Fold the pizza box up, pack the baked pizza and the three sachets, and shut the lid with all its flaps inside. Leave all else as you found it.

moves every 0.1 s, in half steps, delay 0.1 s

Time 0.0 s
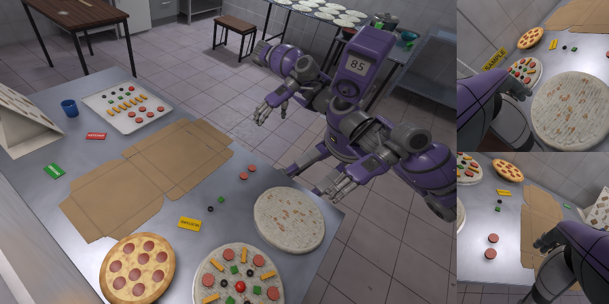C547 R560644432500600500411500454096t515488623i521606624m504606625r487607622e551616510 L607643355500600500589500546096t515512623i521394624m504394625r487393622e686638345

hold
R500496500 L500496500
R500484500e494504492 L500486500e495494498
R503470501e491502486 L501472502e492484497
R503462501e495492485 L501462502e488476499
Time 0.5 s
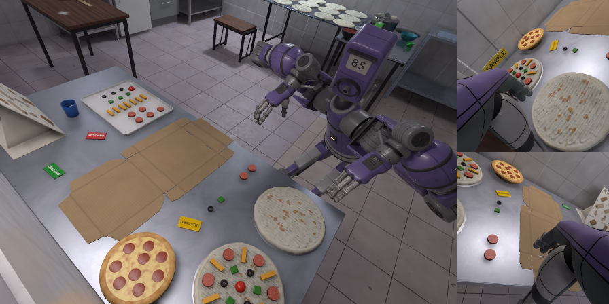C547 R560641432500600500411500454096t515488623i521606624m504606625r487607622e551616509 L607639355500600500589500546096t515512623i521394624m504394625r487393622e685637345

R500456500e498486486 L503454501e483474497
R500454500e498480487 L502452499e483472497
R500456500e500476491 L500456500e488468499
R500458500499500503500e501474493 L500458500498500501500e491468500
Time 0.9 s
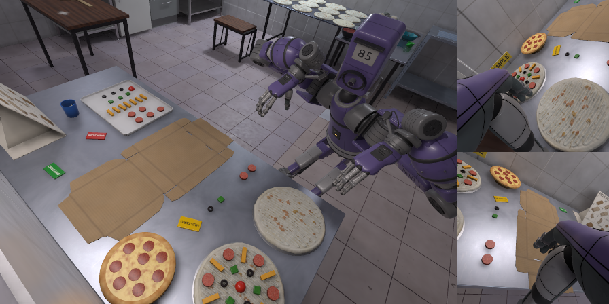C547 R560631432500600500411500454096t515488623i521606624m504606625r487607622e550612506 L607629355500600500589500546096t515512623i521394624m504394625r487393622e681630345

R500458500e502472495 L498458501e494466501
R500460500500500500500e502470495 L500458500e494466501
R500460500e502470495 L500458500e494466501
R500456500e504470494 L497458499e491466500
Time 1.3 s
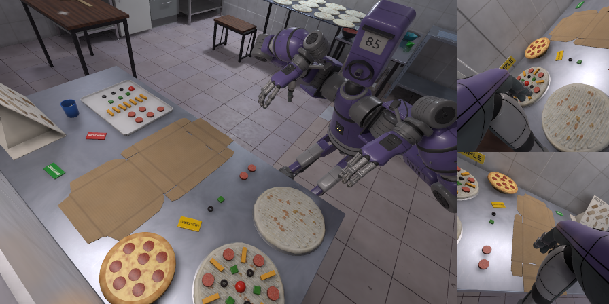C547 R560623432500600499411499454096t515488623i521606624m504606625r487607622e551607505 L607621355499600499589501546096t515512623i521394624m504394625r487393622e680625345

R500462500e502474495 L499464498e494470501
R500462500e503474492 L500462500e491470500
R499462498e503472492 L500460500e489470501
R499458498e503472492 L500458500e489468501
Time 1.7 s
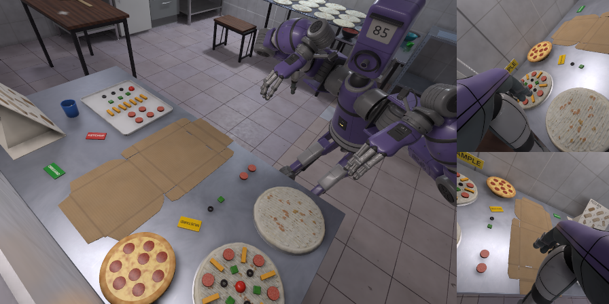C547 R560613432500600499411499454096t515488623i521606624m504606625r487607622e551599504 L607611355499600499589501546096t515512623i521394624m504394625r487393622e678616345

R500462500e504472494 L500462500e492468502
R500470500e503476496 L498468501e492474502
R497478499e503476501 L498478501e498478501
Re501486502 L499492498502500499500e498490501
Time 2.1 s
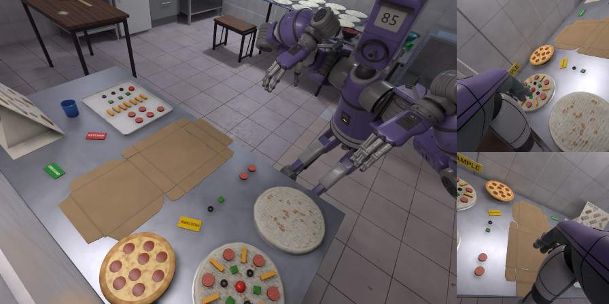C547 R560606432500600499411499454096t515488623i521606624m504606625r487607622e552595503 L607605355499600499589501546096t515512623i521394624m504394625r487393622e676611345

R500500500502500499500 L499500498
hold
hold
hold
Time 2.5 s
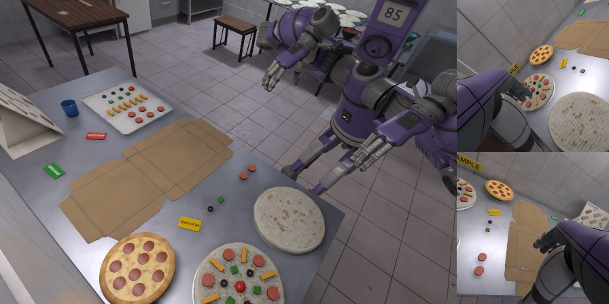C547 R560606432500600500411500454096t515488623i521606624m504606625r487607622e552593503 L607605355500600500589500546096t515512623i521394624m504394625r487393622e676610345

R500498500
B500499500
B500497501
B500494503
B501492504
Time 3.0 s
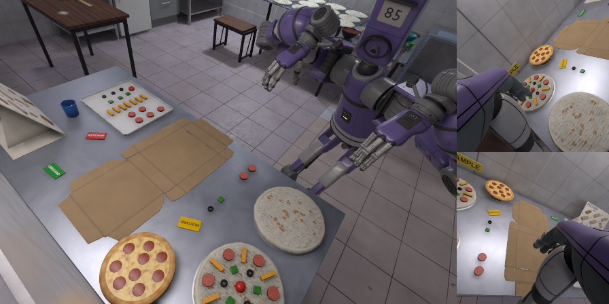C547 R559606433500600500411500454096t515488623i521606624m504606625r487607622e551593504 L607604356500600500589500546096t515512623i521394624m504394625r487393622e676610347

B501489505
B501486507
B501484508
B502481509
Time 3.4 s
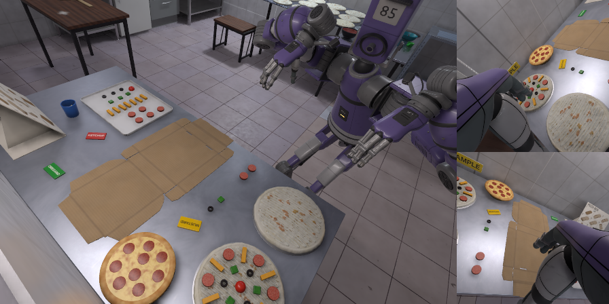C547 R557606435500600500412500452096t515488623i521606624m504606625r487607622e549593505 L606604359500600500588500548096t515512623i521394624m504394625r487393622e676610350

B502479510
B502477511
B502474512
B502472514
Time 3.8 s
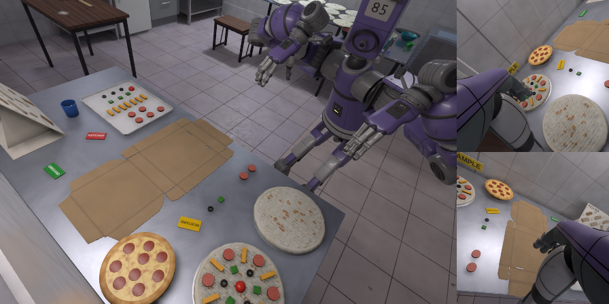C547 R553606440500600500414500449096t515488623i521606624m504606625r487607622e541593511 L604604366500600500586500551096t515512623i521394624m504394625r487393622e674610360

B502470515
B502468515
B503467516
B503466516
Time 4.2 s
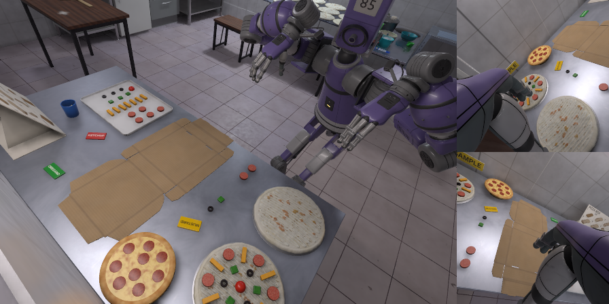C547 R548606446500600500416500446096t515488623i521606624m504606625r487607622e535593515 L603604374500600500584500554096t515512623i521394624m504394625r487393622e673610369

B503465517
B503463518
B503462518
B503461518
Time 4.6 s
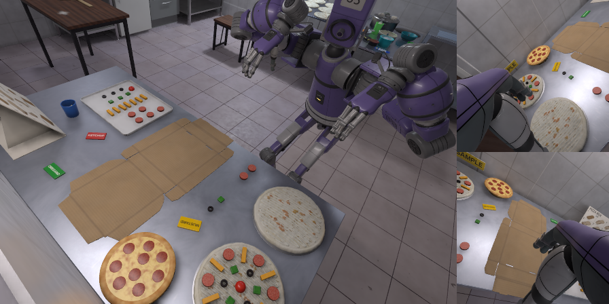C547 R540606454500600500419500441096t515488623i521606624m504606625r487607622e522593523 L599604385500600500581500559096t515512623i521394624m504394625r487393622e669610387

B504461518
B504461519
B503461519
B503460520
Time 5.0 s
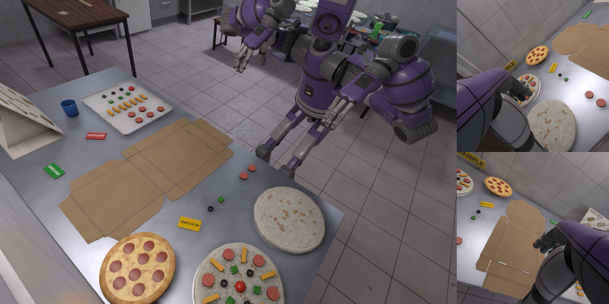C547 R533606460500600500422500437096t515488623i521606624m504606625r487607622e513593527 L595604395500600500578500563096t515512623i521394624m504394625r487393622e665610397

B503460520
B504460519
B504461518
B503461518
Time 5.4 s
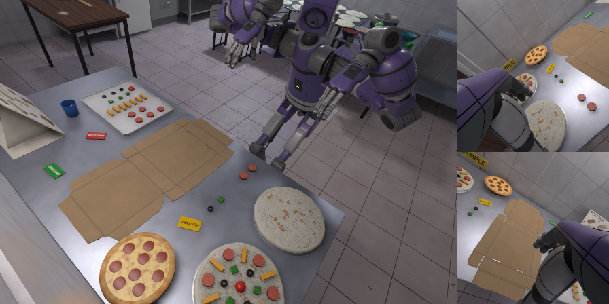C547 R524606468500600500427500432096t515488623i521606624m504606625r487607622e497593534 L590604407500600500573500568096t515512623i521394624m504394625r487393622e659610416

B503464518
B503464518
B503466517
B503466516
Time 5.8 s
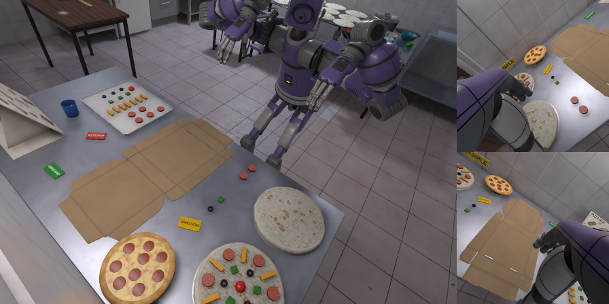C547 R516606474500600500430500428096t515488623i521606624m504606625r487607622e486593539 L585604416500600500569500572096t515512623i521394624m504394625r487393622e654610429

B503467515
B502470514
B502472514
B502474513
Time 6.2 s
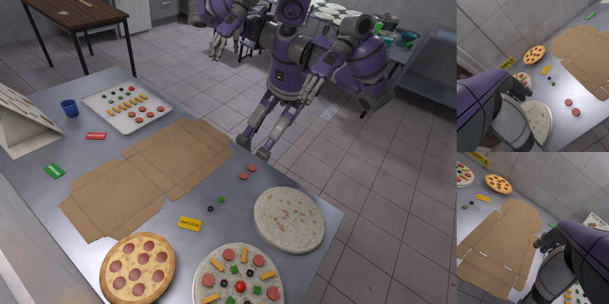C547 R508606479500600500434500425096t515488623i521606624m504606625r487607622e476593542 L580604424500600500566500575096t515512623i521394624m504394625r487393622e648610440

B502476512
B502478510
B501480509
B501482508
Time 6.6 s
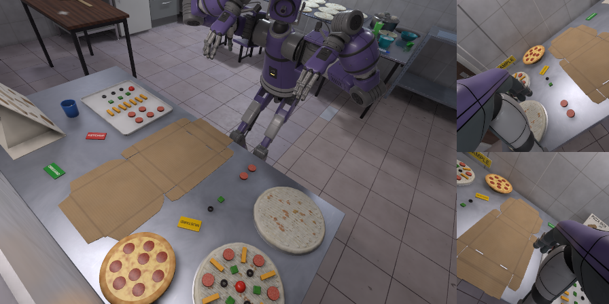C547 R503606482500600500436500423096t515488623i521606624m504606625r487607622e470593543 L577604429500600500564500577096t515512623i521394624m504394625r487393622e645610446

B501485508
B501488506
B501490504
B501493503
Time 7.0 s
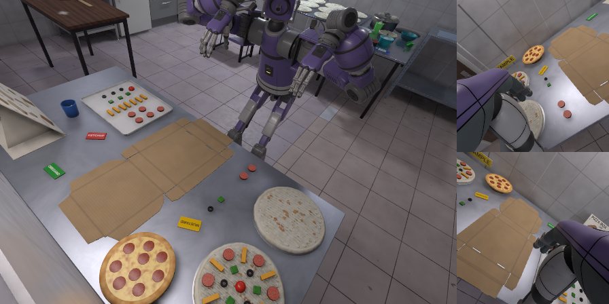C547 R500606484500600500438500422096t515488623i521606624m504606625r487607622e464593545 L575604433500600500562500578096t515512623i521394624m504394625r487393622e642610452

B500496502
hold
hold
hold
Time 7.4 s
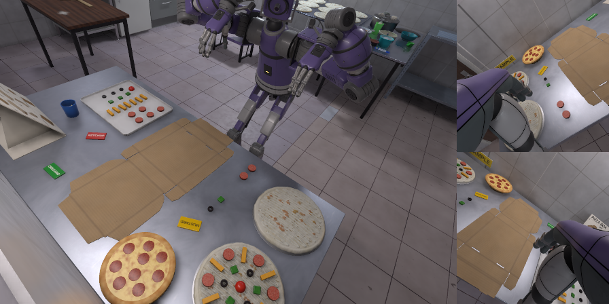C547 R500606484500600500438500422096t515488623i521606624m504606625r487607622e464593545 L574604433500600500562500578096t515512623i521394624m504394625r487393622e641610453

hold
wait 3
Lm500501500
Li498500500m500515500r500508501
Li496500500m500547485r500538496
